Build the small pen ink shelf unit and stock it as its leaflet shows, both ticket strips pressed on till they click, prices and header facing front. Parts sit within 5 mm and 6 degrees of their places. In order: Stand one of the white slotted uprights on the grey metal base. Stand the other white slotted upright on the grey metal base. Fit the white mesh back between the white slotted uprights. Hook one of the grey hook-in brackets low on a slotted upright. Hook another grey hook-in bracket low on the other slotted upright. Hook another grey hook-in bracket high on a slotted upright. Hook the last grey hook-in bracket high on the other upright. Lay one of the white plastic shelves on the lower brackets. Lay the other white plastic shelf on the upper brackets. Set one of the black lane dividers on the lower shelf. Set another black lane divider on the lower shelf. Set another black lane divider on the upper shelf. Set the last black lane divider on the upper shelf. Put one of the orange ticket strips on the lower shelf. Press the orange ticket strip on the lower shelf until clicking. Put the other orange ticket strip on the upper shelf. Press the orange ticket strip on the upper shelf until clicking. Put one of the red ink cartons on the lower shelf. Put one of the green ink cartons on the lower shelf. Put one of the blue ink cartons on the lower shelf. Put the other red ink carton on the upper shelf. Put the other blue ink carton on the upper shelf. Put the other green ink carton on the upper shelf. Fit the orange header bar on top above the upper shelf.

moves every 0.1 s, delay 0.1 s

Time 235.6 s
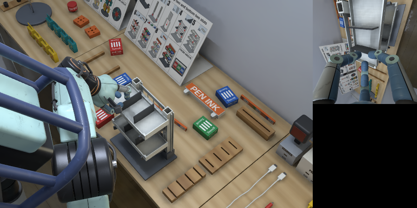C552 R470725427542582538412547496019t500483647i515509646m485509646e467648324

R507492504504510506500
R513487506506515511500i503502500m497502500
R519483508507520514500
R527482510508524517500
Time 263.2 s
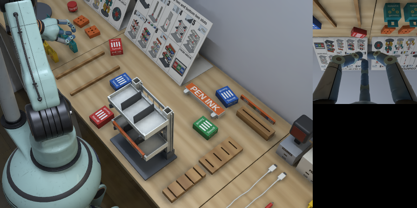C552 R409760544560562550470459586012t500486647i513507647m488507647e401655465

R520497500501497498500
R531496498501494498500
R540495496502492497500
R550495491501490497500
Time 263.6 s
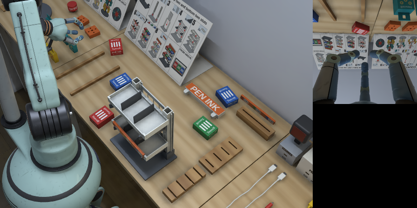C552 R419759544559559555464458583029t500477647i519511647m481511647e406653464

R556497486500488498500
R557501479498487499500
R556506474496488500500
R554509471494490501500
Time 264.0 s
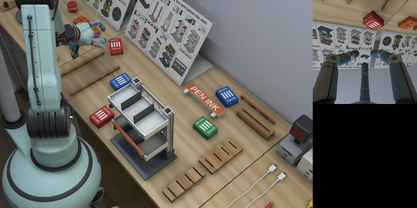C552 R444758537549558564448461576030t500477647i520511647m480511647e420648455

R552510470492492502500
R553510472491496503500
R555510475491499503500
R556509478492502503500
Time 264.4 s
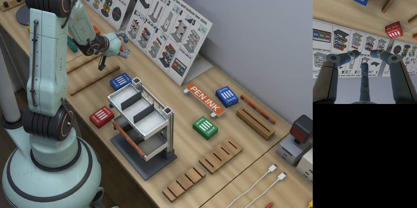C552 R468763525541567561442468575030t500477647i520511647m480511647e432645446

R557509479493505503500
R556509480493507502500
R557508479494508503500
R558508480495509504500
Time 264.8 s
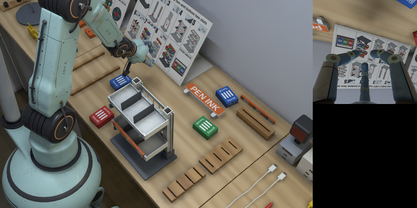C552 R493767515542576551449474582030t500477647i520511647m480511647e441646444

R558508480495510504500
R557508481496511504500
R559508482497511504500
R561509484498510505500
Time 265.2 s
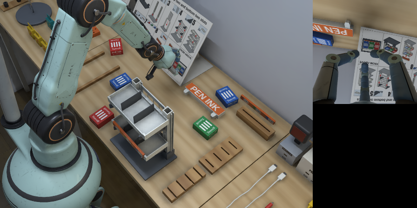C552 R519771506543582539464476590030t500477647i520511647m480511647e452650445

R561509485498509505500
R560509484498507505500
R560509484497505505500
R560508483497504505500
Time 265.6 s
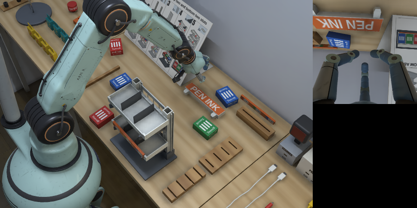C552 R546775500540587531476477594030t500477647i520511647m480511647e466659446

R558508481496503505500
R557509477494501505500
R554510474492500504500
R548510472492500503500
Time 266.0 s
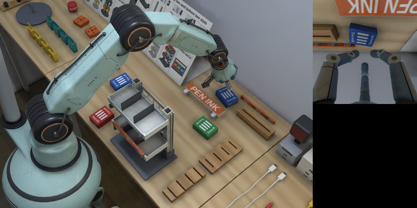C552 R571779490533592522481483597030t500477647i520511647m480511647e482672446

R541511472493500503500
R532513475494501502500
R524515481494501501500
R515514490
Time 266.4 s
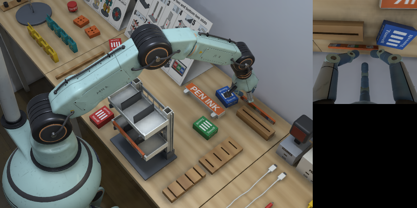C552 R588784478528595512482493598030t500477647i520511647m480511647e495688443

R509512495498500500500
R504507498
hold
hold
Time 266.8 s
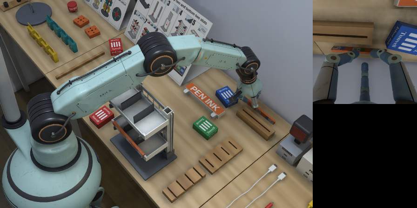C552 R591789476528596509482495598030t500477647i520511647m480511647e498695443

hold
R503506500500500499500
R507512500
R508518501500500499500
